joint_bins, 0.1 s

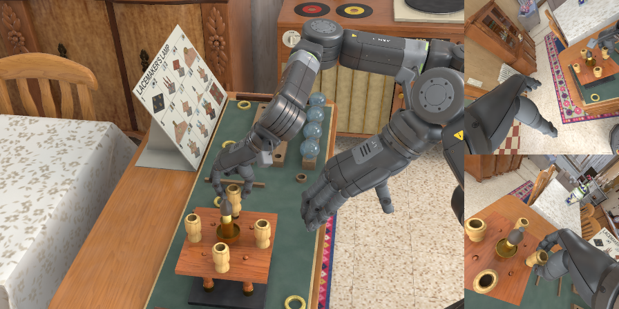R joints 98 22 -95 93 60 -84 88, 549 -58 209, 1 1 -100, 97 -26 0, 26, tips 15 25 124, 24 66 126, 6 66 125, -10 42 56, -22 41 51. L joints 115 59 -67 117 90 -104 57, 380 246 432, 0 0 -100, -100 0 0, 96, tips 15 12 123, 21 -106 124, 4 -106 125, -13 -107 122, -28 -104 102. Torso joints 364. Base. Camera 545 818 994, 0 -79 -61, -100 4 -6

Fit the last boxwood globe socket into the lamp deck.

128 128 128 128 128 128 128 29 128 128 128 128 128 128 128 128 128 128 128 128 128 128 128 128 128 128 128 128 128 128 255 128 128 128 128 128 128 128 128 128 128 128 128 128 128 128 128 128 128 128
